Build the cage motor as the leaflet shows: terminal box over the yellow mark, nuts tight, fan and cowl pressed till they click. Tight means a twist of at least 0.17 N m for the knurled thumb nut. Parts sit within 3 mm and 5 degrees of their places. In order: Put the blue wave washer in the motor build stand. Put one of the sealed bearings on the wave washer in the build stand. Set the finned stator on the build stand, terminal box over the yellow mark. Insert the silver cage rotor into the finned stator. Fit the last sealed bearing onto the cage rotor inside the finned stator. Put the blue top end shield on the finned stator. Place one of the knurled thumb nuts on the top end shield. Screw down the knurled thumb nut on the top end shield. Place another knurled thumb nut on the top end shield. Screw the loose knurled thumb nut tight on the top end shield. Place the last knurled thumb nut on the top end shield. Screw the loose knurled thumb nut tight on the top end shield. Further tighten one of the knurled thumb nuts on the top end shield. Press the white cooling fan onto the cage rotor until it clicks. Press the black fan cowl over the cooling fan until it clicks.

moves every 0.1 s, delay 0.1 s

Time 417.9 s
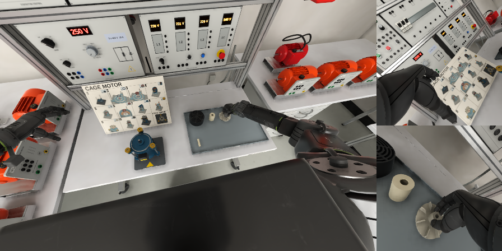C560 R563674372500600500483500598016t513525604i520553605m505554605r492533549l482533544e598592292 L388598306510591541479542412081t513510603i518411604m503410605r489410602l476412586e389592200

R495475496500499500500
R484463490500495500500
R470458483500491500500
R458458477500487500500t501511497r500501499l500501499e513483499
R450461473500485500500t502513496i500494499m499493497
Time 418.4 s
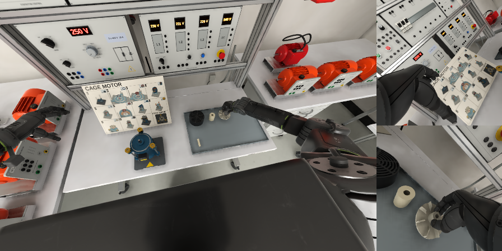C560 R557663369500600500477500597016t513525604i520553605m505554605r492534548l482534543e603587290 L388598306510591541479542412081t513510603i518411604m503410605r489410602l476412586e389592200

R445465470500484501500t502514496m499492497
R444467469500483501500r499501500
R443469468499482501500i499493498
R442471468499482500500t501514496
R441472467499482500500
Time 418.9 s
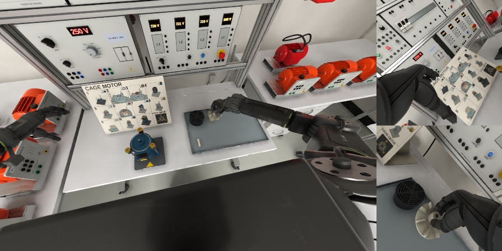C560 R536649358500600500456500590015t513526604i520553605m505553605r491536547l482535543e603585292 L388598306510591541479542412081t513510603i518411604m503410605r489410602l476412586e390592200

R441472468500482500500
R441472467500482501500e481503517
R442473468500482501500e477503520
R443473468499483501500
R443473468499483500500
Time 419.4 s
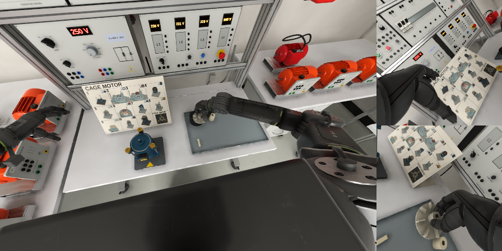C560 R512638345500600501436500577015t513526604i520553605m505553605r491536547l482535543e596587299 L388598306510591541479542412081t513510603i518411604m503410605r489410602l476412586e390592200

R443473468500482500500
R442472468500482500500
R442473468500482500500t500512496i498495498m500494497
R442473468500483500500t499509497i499496498m501495498
R443473468500483501500e452498522
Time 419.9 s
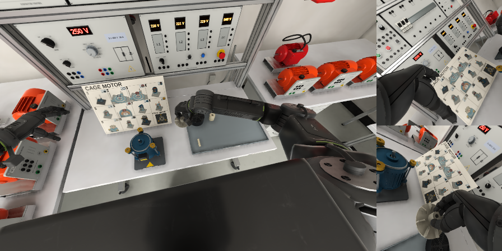C560 R489627333501600500419500559015t513526604i520553605m505553605r491536547l482535543e580589308 L388597306510591541479542412081t513510603i518411604m503410605r489410602l476412586e390592200

R443474468500482501500i499496499
R442476467500482501500t501510497
R441478467500482501500e445484521
R441482467500482500500t501512497i499495499m499494498e443482518
R441488467500482500500t501514496i499494498m499493497e442484512
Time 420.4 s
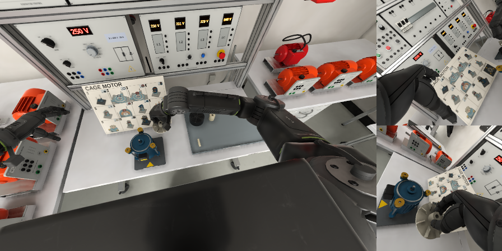C560 R465618320500600500407500537016t512525604i520553605m506554605r491536547l482535543e558585316 L388598306510591541479542412081t513510603i518411604m503410605r489410602l476412586e390592200

R446499469500483500500e446494503
R453510473500485501500m500492497e454502497
R466520480500489501500
R480525487
R491520494500497501500
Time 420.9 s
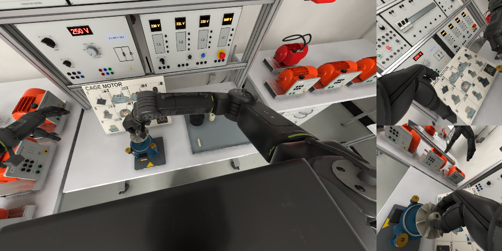C560 R445620309501600500401501517015t512525604i519553605m505553605r491536547l482535543e541585316 L388598306510591541480542412081t513510603i518411604m503410605r489410602l476412586e390592200

hold
Rt501512497i500495499m500493498
R501501499t501510497i500496499m500495498
hold
hold
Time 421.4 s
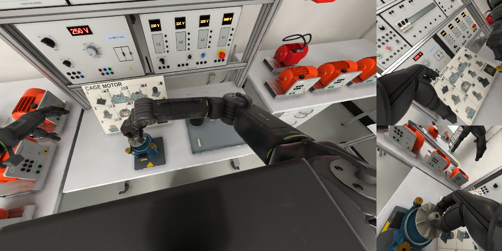C560 R443624308500600500401500515016t512525604i520553605m505554605r491536547l482535543e541586315 L388597306510591541479542412081t513510603i518411604m503410605r489410602l476412586e390592200

hold
hold
R502499499
hold
R502499499
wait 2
R502500499
R503502499
R504505499499500500500
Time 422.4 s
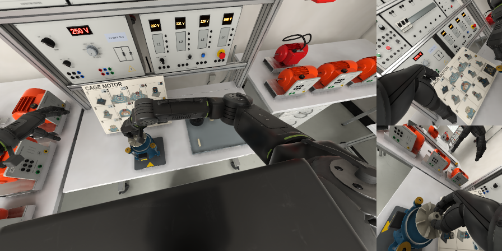C560 R444624308500600500401500515016t512525604i520553605m505554605r491536547l482535543e541587315 L388597306510591541479542412081t513510603i518411604m503410605r489410602l476412586e390592200

R504506499
R503507499t502509498i499496499m500494498
R502507499
R501507499
R501507499
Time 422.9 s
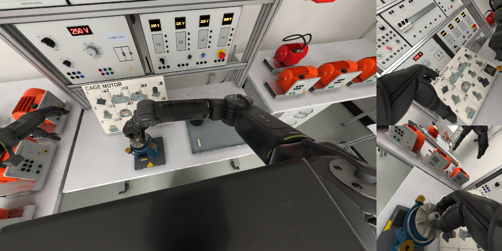C560 R444627308500600499401500515016t513525604i520553605m506553605r491536547l482535543e542588315 L388597306510591541479542412081t513510603i518411604m503410605r489410602l476412586e390592200

R501507499
R501507499
R501506499
R501506499
R501507499
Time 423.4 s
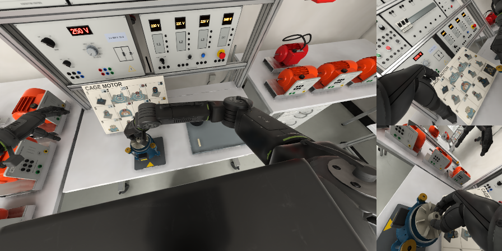C560 R444630308500600499401500515016t514525605i520553605m506553605r491536547l482535543e542589314 L388597306510591541479542412081t513510603i518411604m503410605r489410602l476412586e390592200

R501507499
R502507499
R502507499
R502507499t500512496i499495498m499494497
R501499500t500513496i499494498m499493497
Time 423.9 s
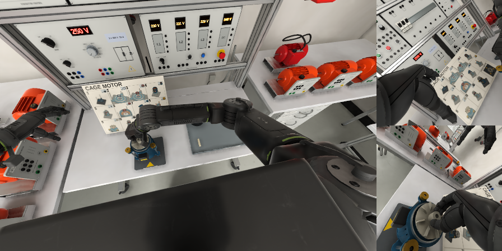C560 R444632308500600500401500515016t514525605i520553605m506553605r491536547l482535543e542591313 L388597306510591541479542412081t513510603i518411604m503410605r489410602l476412586e390592200

R501499500500500500500t500514495
Rt501514496
hold
hold
hold
hold
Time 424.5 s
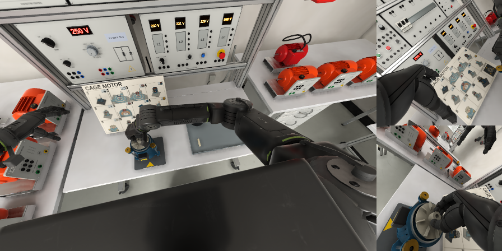C560 R444632308500600500401500515015t513525604i520553605m505553605r491536547l482535543e542590313 L388597306510591541479542412081t513510603i518411604m503410605r489410602l476412586e390592200

R501499500
hold
R501498499
R501498499
Rt500512497i499495499m500494498
Rt499509497i499496499m500495498
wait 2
Rt500508498i499497499m500496498
Rt500503500i500499500m500499500
Rt500499500i500501500m500501500
Rt500499500i500501500m500501500
Rt500498500i500502500m500502500
Rt500498500i500503500m500503500
Rt500495500i500505500m500505500r500499501l500500501
Rr500499504
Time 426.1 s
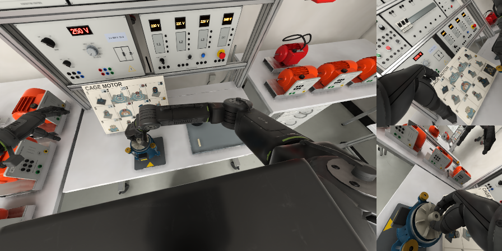C560 R444631308500600500401500515024t513521605i520557605m505557605r491536547l482535543e542590313 L388597306510591541479542412081t513510603i518411604m503410605r489410602l476412586e390592200

Ri500503500m500503500r500499503l500499503
Rr500499506l501497504
Ri500501500l501498505
hold
Rr500500502
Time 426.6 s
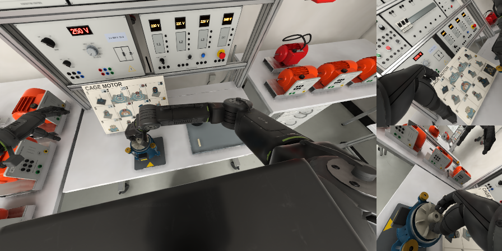C560 R444632308500600500401500515030t513518605i520560605m505560605r491534554l482532549e542590313 L388597306510591541479542412081t513510603i518411604m503410605r489410602l476412586e390592200

Rl500500501
Rl500500501
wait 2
R502486499
R502474499
R502474500
hold
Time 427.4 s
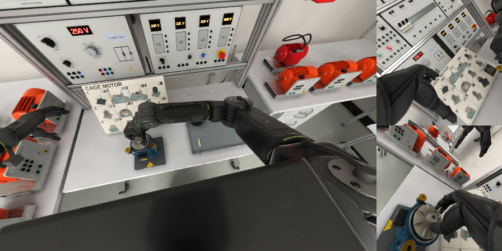C560 R445626308500600500401500515030t513518605i520561605m505560605r491534555l482532550e542588315 L388597306510591541479542412081t513510603i518411604m503410605r489410602l476412586e390592200

R501494499
hold
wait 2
Rt500499500i500503500m500501500
Rt500487501i500516499m500509500r500499504l501500502
Rt500470498i499531495m500523499r499508525l501500513
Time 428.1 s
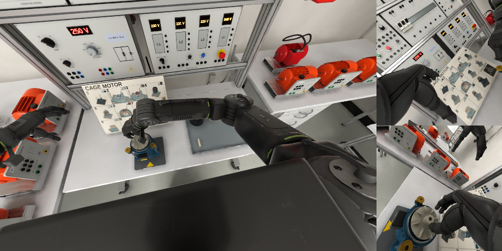C560 R445625308500600500401500515036t513515605i520565605m505562605r491534556l482532550e542587315 L388597306510591541479542412081t513510603i518411604m503410605r489410602l476412586e390592200

Rt499460490i498538489m499537493r496539541l497518534
Rt499464485i498532487m498539487r497569530l492551533
Rt499477486i498521488r499569508l492569509
Rt501490492m499514492r501543492l493555489
Rt501496496m500506496r501517492l499527485
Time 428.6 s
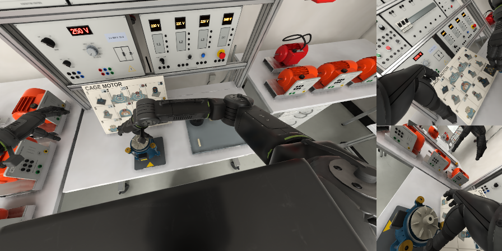C560 R445625308500600500401500515081t512470591i517608591m503607593r489605591l474595579e542587315 L388597306510591541479542412081t513510603i518411604m503410605r489410602l476412586e390592200

Rr501506497l500510490
R508502504501502503500t500502502m500501500r500499502l502502499
R519507513501506507500t500503502i500498502m500498502
R532513523502511511500t500501501r500498502l500500501
R543517530503515514500t500501500i500499501m500499500r500499501l500499501
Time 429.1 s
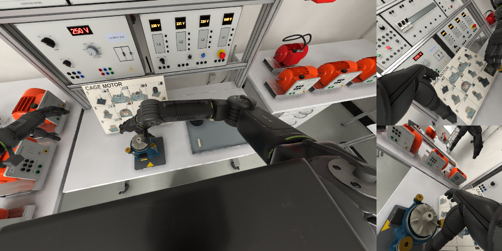C560 R449626312494600501402494520081t513471591i517608591m503608593r489608591l475603572e549590314 L388597306510591541479542412081t513510603i518411604m503410605r489410602l476412586e390592200

R549520533504517515500t500505504i500497502m500498501r500499500
R551522535505517514500t500501500i501500500m500499500
R552523537506518513500t500503502i500498501m500498501
R552523537506518511500t500499499i500499501m500499501
R553524538505519509500t500501501i500499501e547511471
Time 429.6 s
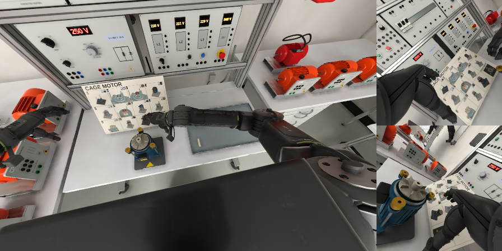C560 R467635326476597511413474542081t513474593i518606592m503606594r490607591l475600575e573598304 L388597306510591541479542412081t513510603i518411604m503410605r489410602l476412586e390592200

R553523538504519506500t500505503i500497502m500499501e539507473
R553523539502519503500t500499499i500500501m500501500e532504477
R552523539501519500500m500501500e525502482
R552523540498519496500t500496498
R551523540495519493500
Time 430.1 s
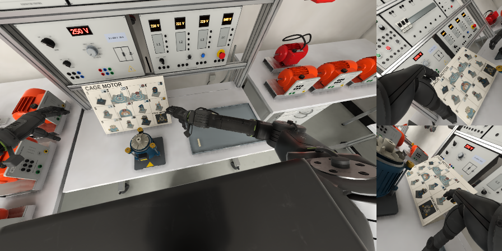C560 R488644343476595519428470562081t513473593i518606594m503607594r490607591l475601575e586600296 L388598306510591541479542412081t513510603i518411604m503410605r489410602l476412586e390592200

R549521539492519491500
R546520538490518490500
R543520536488517490500
R540520533487515490500
R535521528488513491500
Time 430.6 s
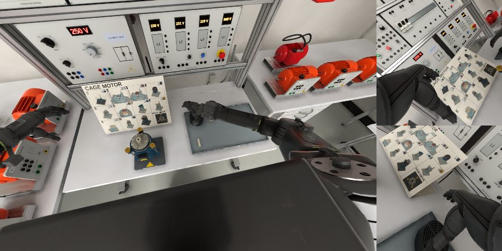C560 R507653358493599509442488581081t513472593i518606594m503607594r490607591l475601575e587596298 L388597306510591541479542412081t513510603i518411604m503410605r489410602l476412586e390592200

R527521522491510493500
R518518514494507495500
R510511508
hold
R502501500
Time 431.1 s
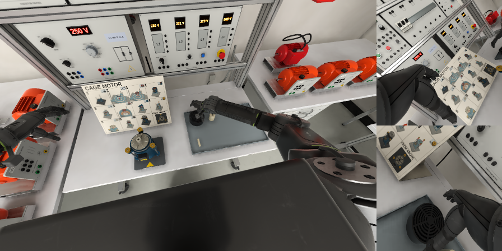C560 R514660363500600500450500587081t513472593i518606594m503607594r490607591l475601575e585596300 L388597306510591541479542412081t513510603i518411604m503410605r489410602l476412586e390592200

hold
hold
R501510499
R500521498
R500530498
R500532498
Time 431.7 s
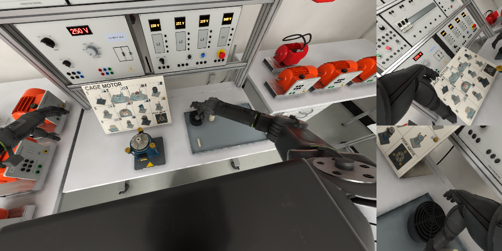C560 R514665363500600500450500587081t513472593i518606594m503607594r490607591l475601575e583598299 L388597306510591541479542412081t513510603i518411604m503410605r489410602l476412586e390592200

R501528499500500500500e488508499
R501522499
R501513499
R501507499
hold
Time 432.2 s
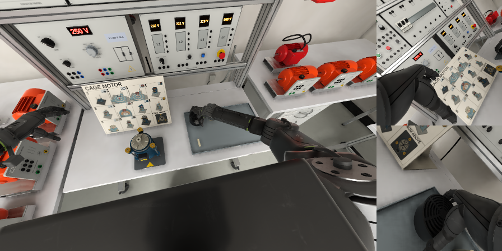C560 R514674363500600500450500587081t513472593i518606594m503607594r490607591l475601575e580600299 L388597306510591541479542412081t513510603i518411604m503410605r489410602l476412586e390592200

hold
hold
Rt500503502i500495503m500497502r500498502l501497503
Rt500505503i500492505m500494504r500496504l501495505
Rt500505503l501495505
Ri500499500m500495503r500495504l500495504
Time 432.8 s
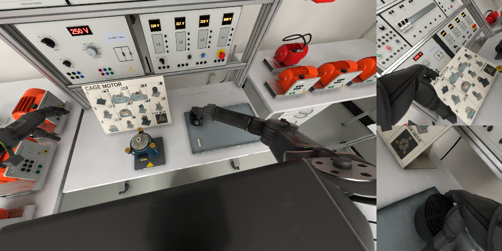C560 R514674363500600500450500587081t513476595i518600597m503602597r490604594l476596579e580601299 L388597306510591541479542412081t513510603i518411604m503410605r489410602l476412586e390592200

Rt500502502i500502499m500495504r500494504l500495504
Rr500494504
Rt500502501m500495503r500494504l500496503
Rt500503502m500494503r500494503l500494504
Rt500504503m500499501r500493503l500494504
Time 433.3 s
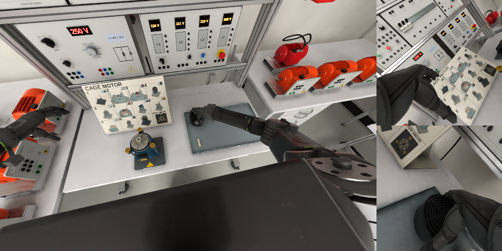C560 R514674363500600500450500587081t513480598i518603596m503596602r490595600l476589585e580601299 L388597306510591541479542412081t513510603i518411604m503410605r489410602l476412586e390592200

Rt500504503r500494502
Ri500498501m500499500r500499500
Rt500507502i500494503m500496501l500504497
Rt500516504i500490504m500493501r500499500
Rt501522505i500488504m500492501r500498501
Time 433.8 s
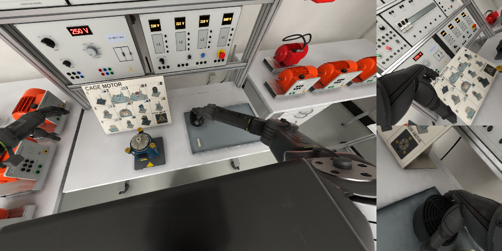C560 R514674363500600500450500587081t513485600i518598599m503595603r489592600l477587586e580600299 L388597306510591541479542412081t513510603i518411604m503410605r489410602l476412586e390592200

Rt500518504m500491501r500497501
Rt500518504i500492504m500489503r500496501l500501499
Rr500495501
Rr501496501
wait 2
R499487498
